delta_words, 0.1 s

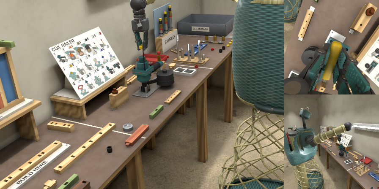R -49 546 1807, 0 100 0, -95 0 32, 17. Base. Camera 845, -4 42 91, 100 9 0

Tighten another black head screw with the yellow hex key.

R left 1 near 1 ccw 26 close 17 B500500500
